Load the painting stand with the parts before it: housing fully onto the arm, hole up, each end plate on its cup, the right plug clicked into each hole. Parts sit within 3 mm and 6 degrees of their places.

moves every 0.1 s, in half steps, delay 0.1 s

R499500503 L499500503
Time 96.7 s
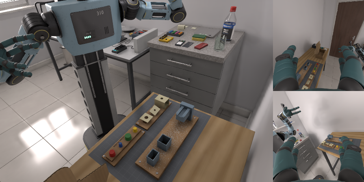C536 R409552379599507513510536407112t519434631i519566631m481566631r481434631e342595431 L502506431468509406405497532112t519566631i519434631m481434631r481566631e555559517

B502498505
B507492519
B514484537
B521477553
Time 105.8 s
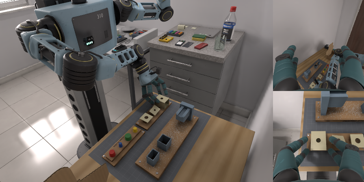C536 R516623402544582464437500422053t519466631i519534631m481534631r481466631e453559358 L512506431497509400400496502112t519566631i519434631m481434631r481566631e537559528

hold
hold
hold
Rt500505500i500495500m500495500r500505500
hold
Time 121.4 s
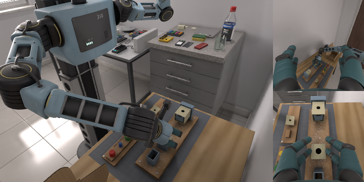C536 R515617345538578549578501438034t518475631i519525631m481526631r481474631e422555339 L511506430497509400400496502112t519566631i519434631m481434631r481566631e537559528

R498504501r500511498
hold
hold
Rt500494500i500506500m500495498r500505498
Rt500492500i500507500m500497499r500503499
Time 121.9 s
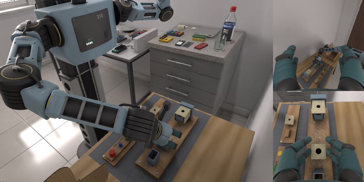C536 R515618345539578549578501438034t518475631i519526631m481526631r481474631e423556339 L511506430497509400400496502112t519566631i519434631m481434631r481566631e537559528

Rm500498499r500502499
Rm500499499r500501499
Rt500499500m500500499r500500499
Rm500501499r500499499
R498498501m500502500r500498500
Rm500502500r500498500
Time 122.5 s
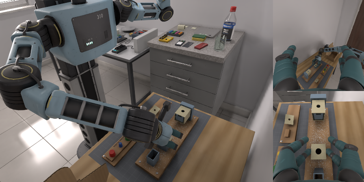C536 R515618345538578549578501438048t518467631i519532631m481528630r481472630e423556339 L511506430497509400400496502112t519566631i519434631m481434631r481566631e537559528

R498494501m500503501r500497501
R497476502500502500500m500504501r500497501
R496458505501506502500r500497501
R495454515502516503500
R495464525505528504500e472470490
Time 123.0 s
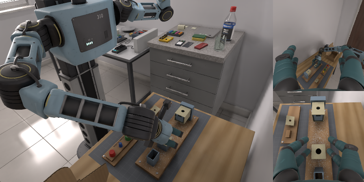C536 R515615345539578549578501437049t518467631i519532631m481532631r481469631e422555338 L511506430497509400400496502112t519566631i519434631m481434631r481566631e537559528

R494478535505538504500
R494490539506542506500
R493496540506544506500
R491500541507546507500
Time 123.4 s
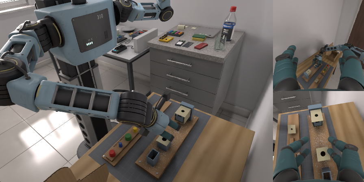C536 R515611350545578543565504424049t518467631i519532631m481532631r481468631e416550337 L511506430497509400400496502112t519566631i519434631m481434631r481566631e537559528

R492500543507546507500
R492498543507546507500
R495498544506546506500
R494500542506548506500
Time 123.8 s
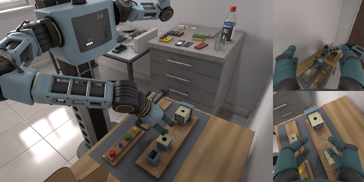C536 R514611356552579533543509410049t518467631i519532631m481532631r481468631e412546336 L511506430497509400400496502112t519566631i519434631m481434631r481566631e537559528

R494500542506548506500
R492500543507548507500
R493500545507546507500
R493502545507546507500
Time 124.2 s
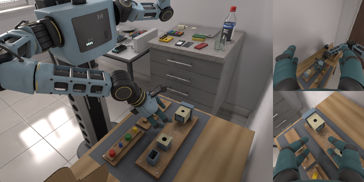C536 R514611362556580521518513403049t518467631i519532631m481532631r481468631e412540336 L511506430497509400400496502112t519566631i519434631m481434631r481566631e537559528

R493502545507548507500e533472510
R495502544507548507500
R495504544507548507500
R494506542506548506500
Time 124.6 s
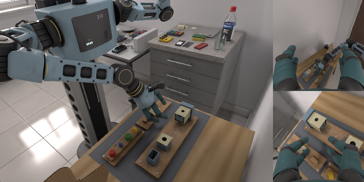C536 R513612369557582510492517402049t518467631i519532631m481532631r481468631e417535338 L511506430497509400400496502112t519566631i519434631m481434631r481566631e537559528

R495508544504548507500
R494510542504548507500
R497512543506548506500
R495516544506546506500
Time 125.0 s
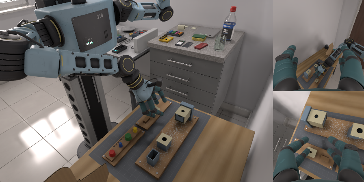C536 R512613375554584497466519408049t518467631i519532631m481532631r481468631e423536339 L511506430497509400400496502112t519566631i519434631m481434631r481566631e537559528

R495518541506544506500
R494518539506540506500
R496516531503532505500e545510519
R496512524502522503500e533506514
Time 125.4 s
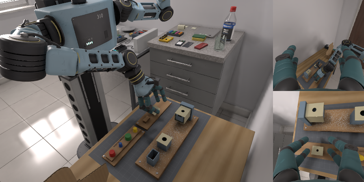C536 R511616382549586487444520420049t518467631i519532631m481532631r481468631e432539342 L512506430497509400400496502112t519566631i519434631m481434631r481566631e537559528

R497508514501514502500e520502509
Re510502505
hold
hold
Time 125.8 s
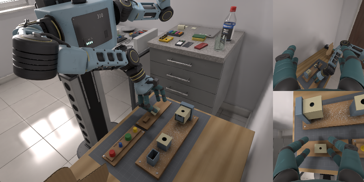C536 R511618385546587483435520426049t518467631i519532631m481532631r481468631e436540344 L512506431497509400400496502112t519566631i519434631m481434631r481566631e537559528

hold
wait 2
R501514497
R504528495
R504538495
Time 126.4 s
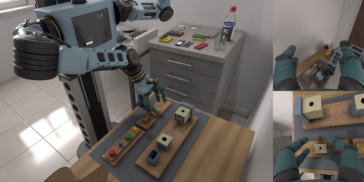C536 R511619385546587483435520427049t518467631i519532631m481532631r481468631e436540344 L511506431497509400400496502112t519566631i519434631m481434631r481566631e537559528

R502536496
R497526499
hold
hold
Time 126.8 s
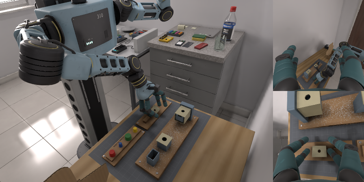C536 R512624384546587483435520426049t518467631i519532631m481532631r481468631e437544345 L512506430497509400400496502112t519566631i519434631m481434631r481566631e537559528

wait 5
R499498498
hold
hold
hold
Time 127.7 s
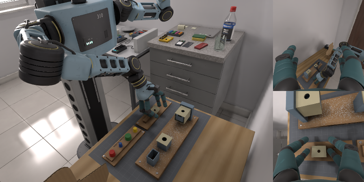C536 R512625384546587483435520426049t518467631i519532631m481532631r481468631e437544344 L512506430497509400400496502112t519566631i519434631m481434631r481566631e537559528

hold
hold
hold
R496498500
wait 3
Rt500505500i500495500m500495500r500505500
hold
Rt500505500i500495500m500495500r500505500
Rt500501500i500498500m500498500r500502500
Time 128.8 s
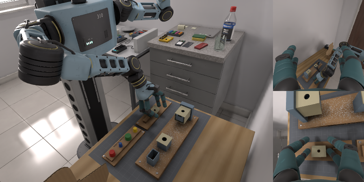C536 R512624384546587483435520426043t518471631i519530631m481530631r481471631e437544344 L512506431497509400400496502112t519566631i519434631m481434631r481566631e537559528

Rt500510497i500484496m500485496r500515496
Rt500520493i500470489m500470489r500530489
R497496499t500525490i500464482m500462482r500538482
R498478497t500494502i500509502m500499500r500501500
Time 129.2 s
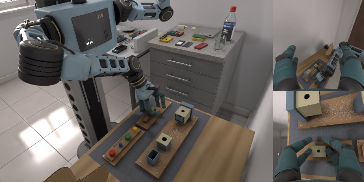C536 R512624384546587483435520426019t518481629i519516629m481526631r481474631e437544344 L512506430497509400400496502112t519566631i519434631m481434631r481566631e537559528

R495458489497500499500
R487452458491500497500i500522508
R480454425484500494500m500498501e448466479
R471466395477500491500m500497500r500502500e431472473
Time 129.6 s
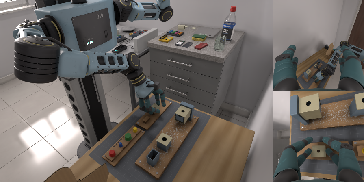C536 R512620382547587482435519426028t518477630i519520630m481527631r481473631e435541343 L512506431497509400400496502112t519566631i519434631m481434631r481566631e537559528

R466472381472498490500r500503500e423478473
R466476377472500490500m500496499e420486475
R467476374472500490500e420492480
R467480374472500490500m500495500r500504500e417498482
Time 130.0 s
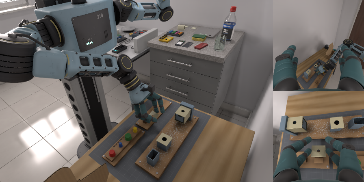C536 R507615364551581471437513424033t518475631i519525631m481527632r481473631e423537339 L511506430497509400400496502112t519566631i519434631m481434631r481566631e537559528

R468486376472500490500e415514483
R469496385475500490500m500495499r500505499e423528488
R472504397478500492500e435532492
R477508420482500495500r500506499e449532495
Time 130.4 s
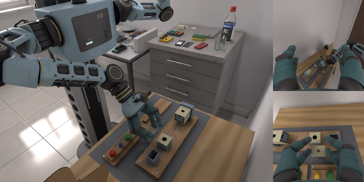C536 R503612344556572460437505422034t518475631i519525631m481527632r481473632e410539336 L511506430497509400400496502112t519566631i519434631m481434631r481566631e537559528

R484508441488500496500m500495499e463530498
R488506467r500506499e478526500
Rm500494498e490512499
R497500495497502499500r500507498
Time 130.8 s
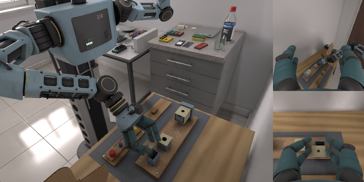C536 R500613332558568455438501422034t518475631i519525631m481527632r481473632e402543335 L511506430497509400400496502112t519566631i519434631m481434631r481566631e537559528

hold
R498500501
Rm500493498
Rr500507498
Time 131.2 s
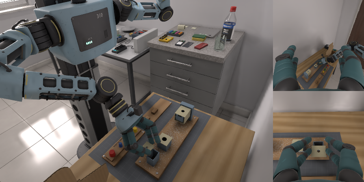C536 R500613331558567453437500422034t518475631i519525631m481527631r481474631e402544335 L511506430497509400400496502112t519566631i519434631m481434631r481566631e537559528

R503500498
R511502491500498500500m500492499
R519504485r500508498
R523506480503498501500
R520510483
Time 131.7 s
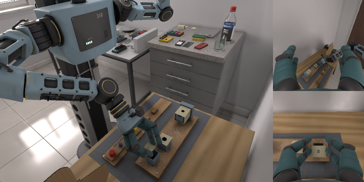C536 R501614330558567454438500422034t518475631i519525631m481527631r481474631e403544335 L511506430497509400400496502112t519566631i519434631m481434631r481566631e537559528

R514512489m500491498
R505516497
R500516500
R498512501m500490498r500509498
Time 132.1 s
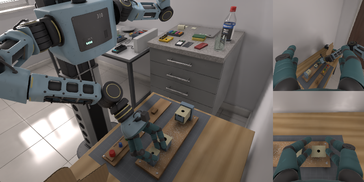C536 R504616328558568455438501422034t518475631i519525631m481527631r481474631e406545335 L511506430497509400400496502112t519566631i519434631m481434631r481566631e537559528

hold
Rr500509498
Rr500509498
Rm500490498r500510499
R498502501m500489498
Rt500493500i500507500m500496499r500503499
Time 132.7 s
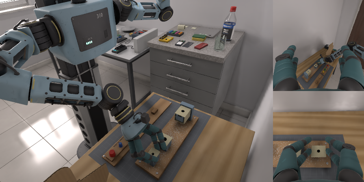C536 R504617328558568455438501422034t518475631i519525631m481526631r481474631e406545335 L511506430497509400400496502112t519566631i519434631m481434631r481566631e537559528

Rt500490500i500510500m500500499r500499499
Rm500502499r500497499
Rm500503499r500496499
Rm500504500r500496500
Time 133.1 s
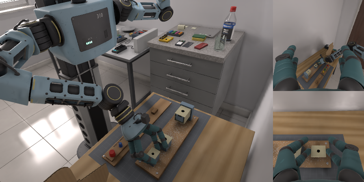C536 R504618328558568455438501422051t518466631i519533631m481528631r481472631e406545335 L511506430497509400400496502112t519566631i519434631m481434631r481566631e537559528

Rm500505500r500495500
Rm500505501
hold
R498496501
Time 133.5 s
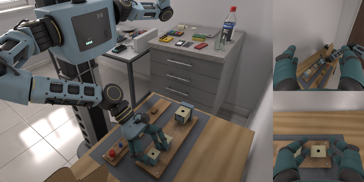C536 R504618328558568455438501422053t518465631i519534631m481533631r481467631e406545335 L511506430497509400400496502112t519566631i519434631m481434631r481566631e537559528

R498486501
R498474501m500501500
R498466501
R498466501
R498476501
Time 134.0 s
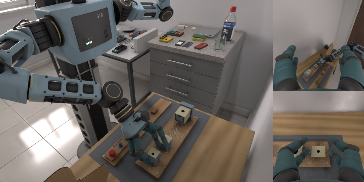C536 R504615328558568455438501422053t518465631i519534631m481534631r481466631e405544335 L511506430497509400400496502112t519566631i519434631m481434631r481566631e537559528

hold
R498494501
hold
R498498501
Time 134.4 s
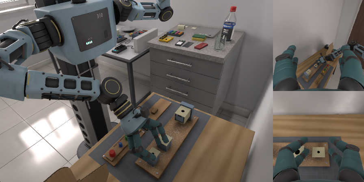C536 R504612328558568455438501422053t518465631i519534631m481534631r481466631e405543335 L511506430497509400400496502112t519566631i519434631m481434631r481566631e537559528

hold
R488498503500498500500t500512501i500489501m500489500r500510501
R468498506502492503500t500512498i500483497m500482496r500517497
R439498513504486507500t500503500i500496500m500496500r500504500
R409496518506480510500t500503500i500496500m500496500r500504500e401508512
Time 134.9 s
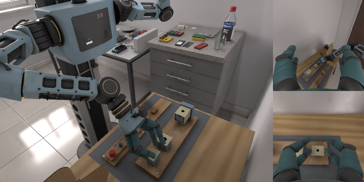C536 R502612328558569456440501420033t518475630i519524630m481524630r481476630e403543335 L512506430497509400400496502112t519566631i519434631m481434631r481566631e537559528

R391498523508478512500t500516495i500478492m500478492r500522492e378516521
R381502526509476513500t500504501i500498501m500498501r500501501e362528534
R386510526507476515500t500512496i500481493m500481493r500519493
R398520523506478513500t500493503i500510504m500510504r500490504
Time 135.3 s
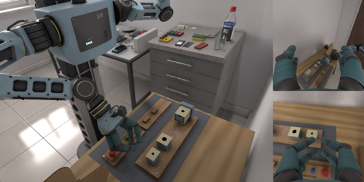C536 R485612332558574466450500414016t518483629i519514628m481514628r481486628e385545338 L511506430497509400400496503112t519566631i519434631m481434631r481566631e537559528

R418526517505482511500
R439530513504486507500i500512504m500512504
R460524509
Rm500503500r500497500
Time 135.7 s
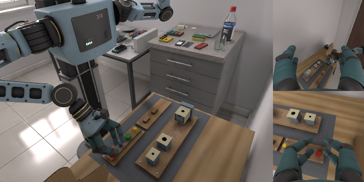C536 R472616335557578474458500409028t518478631i519521631m481521631r481479631e369549344 L511506430497509400400496502112t519566631i519434631m481434631r481566631e537559528

R491506504501498502500
hold
hold
hold
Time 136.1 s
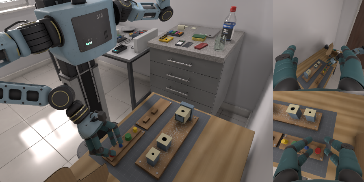C536 R471617335557578475460500408029t518477631i519523631m481523631r481477631e367550346 L511506430497509400400496502112t519566631i519434631m481434631r481566631e537559528

R498498501
hold
R499506503
R500520504
R502532506
R502536503
R499530503
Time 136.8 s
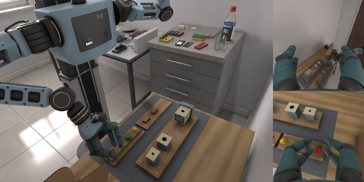C536 R471620335557578475460500408029t518477631i519523631m481523631r481477631e368550345 L511506430497509400400496502112t519566631i519434631m481434631r481566631e537559528

hold
hold
hold
hold
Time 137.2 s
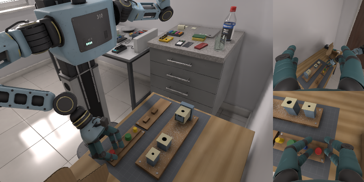C536 R471624336557578475460500408029t518477631i519523631m481523631r481477631e369550344 L511506430497509400400496502112t519566631i519434631m481434631r481566631e537559528

hold
hold
hold
R501498502
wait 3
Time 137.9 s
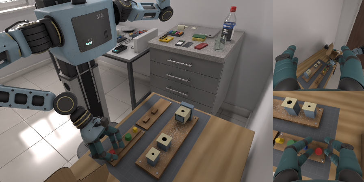C536 R471624336557578475460500408029t518477631i519523631m481523631r481477631e370550344 L511506430497509400400496502112t519566631i519434631m481434631r481566631e537559528

Rt500506500i500494500m500495500r500505500
hold
Rt500506500m500495500
Ri500496500m500495500r500505500
Rt500504499i500494498m500495499r500505499
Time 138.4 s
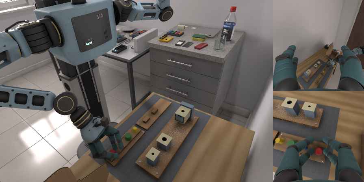C536 R471623336557578475460500408019t518483631i519518631m481519631r481481631e370550344 L511506430497509400400496502112t519566631i519434631m481434631r481566631e537559528

Rt500501500i500499500m500498500r500502500
R500496500m500499500r500501500
R501478502r500501500
R512460504m500498500r500502500
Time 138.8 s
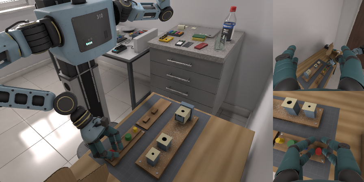C536 R471623336557578475460500408014t518485631i519515631m481517631r481483631e370550344 L511506430497509400400496502112t519566631i519434631m481434631r481566631e537559528

R543448511
R576450518
R604452521r500502500
R616458525
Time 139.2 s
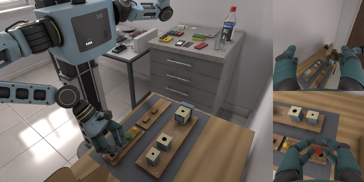C536 R476617337557578475460500408015t518485631i519516631m481517631r481483631e373549342 L511506430497509400400497502112t519566631i519434631m481434631r481566631e537559528

R620462528m500497500r500503500
R620466528m500497499r500503499
R612476526
R599488524
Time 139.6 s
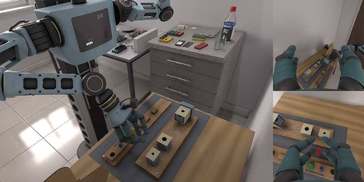C536 R495611340556579475460500409015t518485631i519516631m481516632r481484632e393545336 L512506430497509400400496502112t519566631i519434631m481434631r481566631e537559528

R578500518m500497499
R556506514r500503499
R531504508
R512502504
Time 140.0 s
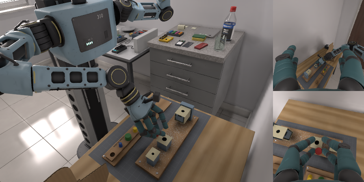C536 R510610344556579475460500409015t518485631i519516631m481516631r481484632e409544336 L512506430497509400400496502112t519566631i519434631m481434631r481566631e537559528

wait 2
Rm500496499
Rr500504499
Rm500496498r500504498
R500500500
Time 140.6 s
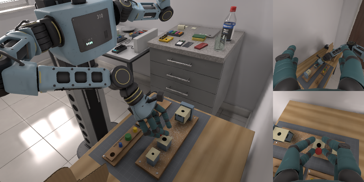C536 R512610344557578475460500408015t518485631i519516631m481516631r481484631e411544336 L511506430497509400400496502112t519566631i519434631m481434631r481566631e537559528

R507500496
R516500492
R521502489
R523506488m500496499
R516508492r500504499
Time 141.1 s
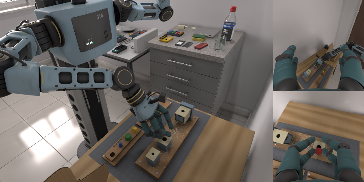C536 R514611343557578475460500408015t518485631i519516631m481516631r481484631e413544336 L511506430497509400400496502112t519566631i519434631m481434631r481566631e537559528

R509510496
R502510499
R498510501
hold
